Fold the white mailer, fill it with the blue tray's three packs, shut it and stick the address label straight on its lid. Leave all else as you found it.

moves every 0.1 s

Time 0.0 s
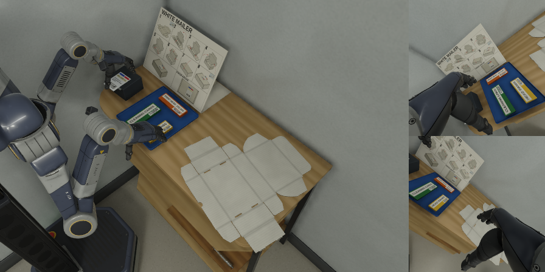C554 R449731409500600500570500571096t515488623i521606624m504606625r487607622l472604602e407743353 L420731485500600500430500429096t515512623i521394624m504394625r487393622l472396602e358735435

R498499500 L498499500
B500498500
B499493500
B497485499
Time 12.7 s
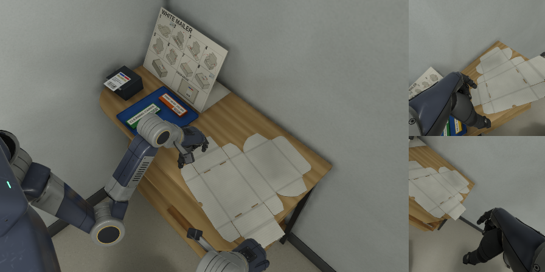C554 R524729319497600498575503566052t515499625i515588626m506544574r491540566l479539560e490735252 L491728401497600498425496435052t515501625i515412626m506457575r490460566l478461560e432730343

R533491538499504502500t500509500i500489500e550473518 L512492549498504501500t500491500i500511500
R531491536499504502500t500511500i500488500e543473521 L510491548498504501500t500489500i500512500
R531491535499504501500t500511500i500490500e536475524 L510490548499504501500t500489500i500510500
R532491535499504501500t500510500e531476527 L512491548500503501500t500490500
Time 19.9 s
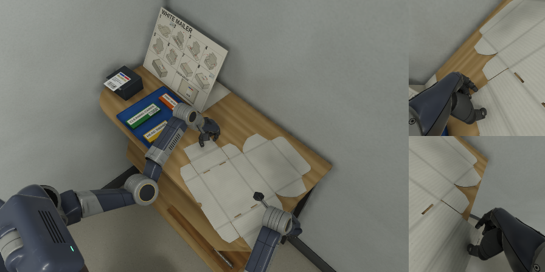C554 R561794362482598489582521554024t515519625i515574625m506544574r490540566l478539559e522770287 L500793457490599494417489446027t515480625i514421626m506456574r490460567l479461560e445763387

R491500494500496500500 L476505481499496502500i501505500
R491500494500496500500 L475505481498495502500i501506500
R491499494500495500500 L475505481498495502500i501506500e499517482
R491499494499495500500 L475505481498496502500i501507500
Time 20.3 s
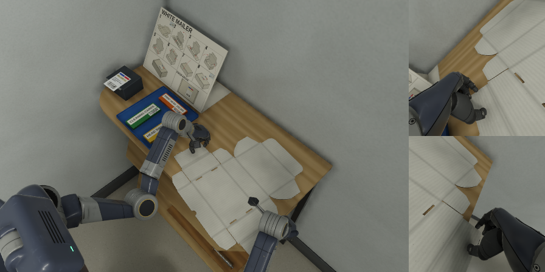C554 R558795359483598488578521559024t515519625i515574625m506544574r490540566l478539559e522773284 L491793449491599493421489440026t515480625i515422626m506456574r490460567l479461560e444773378

R492500494499495500500 L475505481498496502500i501507499
R492499494500495500500 L475505481498496502500i501507499
R491499494500496500500 L475505481498495502500
R491499494500496500500e500501493 L475504481498495502500
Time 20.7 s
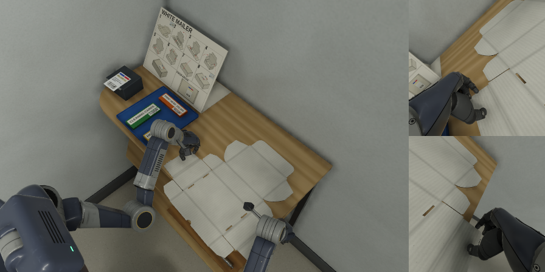C554 R554795357484598486574521564024t515519625i515574625m506544574r490540566l478539559e521775281 L481793441492599492425489435024t515480625i515427625m506456574r490460567l479461560e442780371

R491500494500495500500 L475504481498495502500
R492499495500496500500 L476504483499496502500
R495499497500497501500 L484504489i500503500
L493504496498499502500
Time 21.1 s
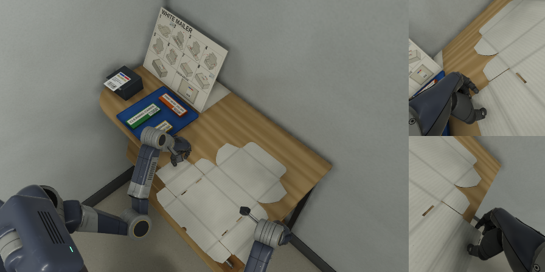C554 R552795355484598486570521568024t515519625i515574625m506544574r490540566l478539559e520776279 L474793435492599492428489431024t515480625i515427625m506456574r490460567l479461560e439785366

R499500500500500500500
Li500501500
R499497500 L497502499
R500487502500499499500 L498492497499501501500i499500501
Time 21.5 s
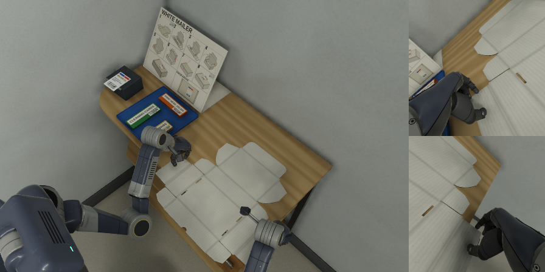C554 R552794355485598486570521568024t515519625i515574625m506544574r490540566l478539559e520776279 L474793435491599491429487431024t515480625i515427625m506456574r490460567l479461560e439785366

R500478503501498499500 L499482494499503501500
R500481505505493498500 L500482483500509500500i500499500
R501489507508489497500 L499490470500515500500e502501489
R502494508509487496500 L499496464500518500500i500499500
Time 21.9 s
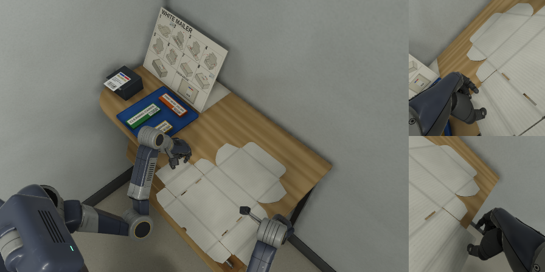C554 R553787357489599491563514576024t515519625i515574625m506544574r490540566l478539559e522774279 L474788428489599492420487441024t515480625i515427625m506456574r490460567l479461560e441784365

R502495509510486496500 L499497463500518499500
R502495509510485496500 L499498463500518499500
R501496509509485496500 L499498464500518499500
R502496509509486496500 L499498464500518500500e499503485
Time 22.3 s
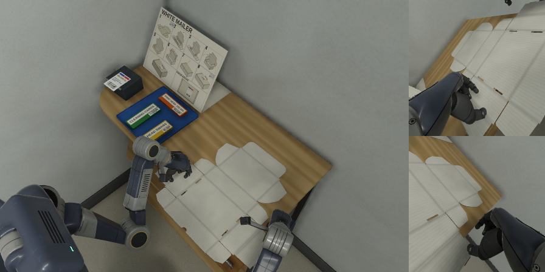C554 R554786362495600503545499589024t515519625i515574625m506544574r490540566l478539559e520776277 L474787412489599496407489465024t515480625i515426626m506456574r490460567l479461560e438788358

R502496509510486495500 L500497464500518500500e512489468
R502496509510486495500 L500497464499518499500e521475453
R502496508510486496500 L499497462499518499500e519470450
R501496508510486497500 L499499463500518500500e512473455
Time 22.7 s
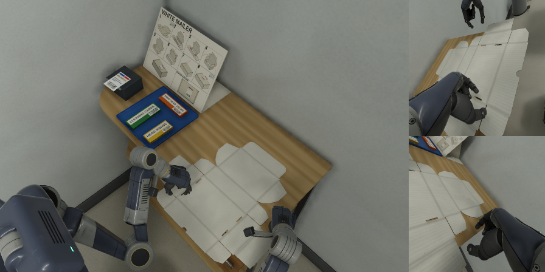C554 R556784367500598519521481596024t515519625i515574625m506544574r490540566l478539559e519779276 L474786394490599499401490495024t515480625i515426626m506456574r490460567l479461560e445780340

R501496508510486497500 L500502465500517500500e505478461
R500497508510486497500 L503506467500516500500e499484466
R500499507510486498500 L506510469500514500500e496486468
R499501505510486499500 L507513470500513500500e494488470
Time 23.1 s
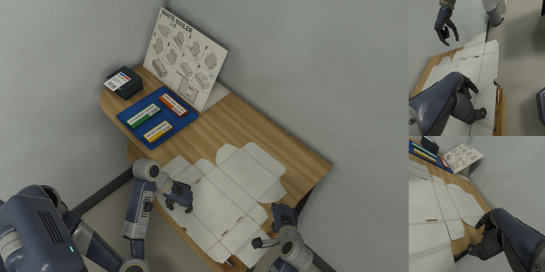C554 R557783371497594534500466594024t515519625i515574625m506544574r490540566l478539559e518780277 L477789379490600502402490519024t515480625i515426626m506456574r490460567l479461560e445772324

R499502503510486501500 L508514473500512500500e493488473
R498503501511486502500 L505515484500507500500e495488480
R497504501511486502500 L501515495500503500500e498491488
R497505501511486502500 L499515500e498498495
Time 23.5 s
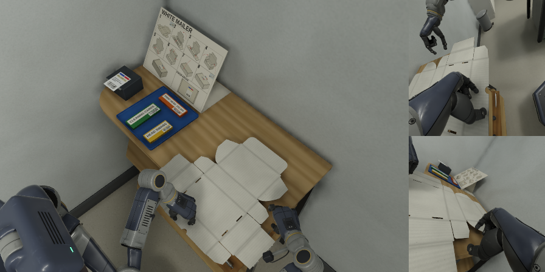C554 R556785372486587547482451585024t515519625i515574625m506544574r490540566l478539559e517781280 L479796373490599503405490528024t515480625i515426626m506456574r490460567l479461560e442767315

R497504501511486502500 L500514501
R498504500510486503500 L499509500
R497505501510487503500 L499504500i500499499
R496504502510488502500
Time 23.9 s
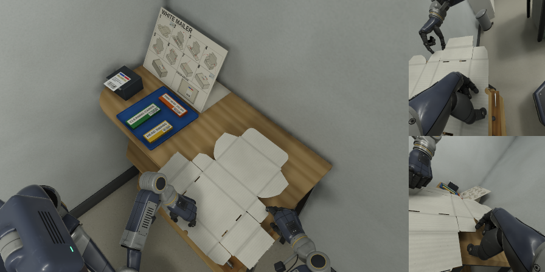C554 R555786373474579555469439573024t515519625i515574625m506544574r490540566l478539559e518778285 L479799374490599503405490528024t515480625i515427625m506456574r490460567l479461560e441768314

R493503505508489502500
R488502512504494501500
R482501517501498500500
R479501519
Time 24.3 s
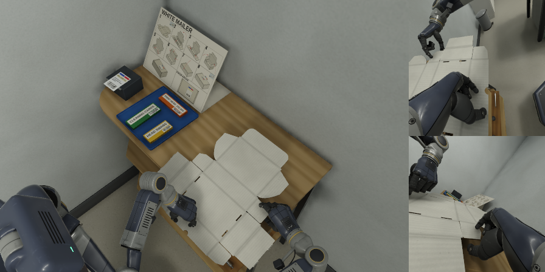C554 R549787378466574558463433564024t515519625i515574625m506544574r490540566l478539559e518776290 L479799374490599503405490528024t515480625i515426625m506456574r490460567l479461560e441769314

R480500519 Li499498501
R488500511 L499495501
R495500504 L500490501
L501485501
